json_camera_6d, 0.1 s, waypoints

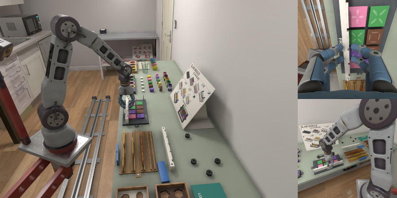R -143 40 1217, 2 86 51, 100 -5 5, 18, tips 18 -17 145, 18 16 145, -18 17 145, -18 -17 145. Base. Camera 708, -1 -86 -50
{"arm": {"position": [-0.143, 0.040, 1.217], "rotation": [-0.075, -0.503, 0.861, 0.997, -0.054, 0.055], "gripper": 0.018, "thumb": [0.018, -0.017, 0.145], "index": [0.018, 0.016, 0.145], "middle": [-0.018, 0.017, 0.145], "ring": [-0.018, -0.017, 0.145]}, "base": [0.000, 0.000, 0.000]}

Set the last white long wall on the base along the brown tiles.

{"arm": {"position": [-0.067, 0.054, 1.100], "rotation": [-0.074, -0.504, 0.861, 0.997, -0.055, 0.054], "gripper": 0.023, "thumb": [0.018, -0.019, 0.146], "index": [0.018, 0.018, 0.146], "middle": [-0.018, 0.020, 0.147], "ring": [-0.018, -0.020, 0.147]}, "base": [0.000, 0.000, 0.000]}
